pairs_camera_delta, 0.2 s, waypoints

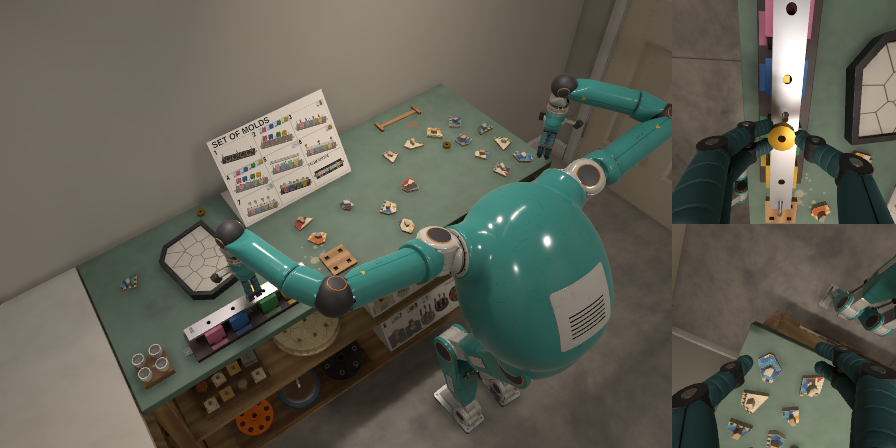R 684 -252 1778, 8 64 76, -46 70 -55, 67, tips 0 -43 145, 12 42 147, -12 42 147. L -236 175 1490, 7 64 77, -56 -61 56, 21, tips 0 19 145, 12 -19 146, -12 -18 146. Base. Camera 1354, -7 -64 -76

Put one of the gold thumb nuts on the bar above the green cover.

R: grip=+1 thumb thumb_x=+0 thumb_y=+0 thumb_z=+0 index index_x=+0 index_y=+0 index_z=+0 middle middle_x=+0 middle_y=+0 middle_z=+0 | L: position x=-1 y=+0 z=+1 grip=-15 thumb thumb_x=+0 thumb_y=-9 thumb_z=-3 index index_x=+0 index_y=+9 index_z=-3 middle middle_x=+0 middle_y=+6 middle_z=-1 | base forward=+0 left=+0 turn_left=+0.0
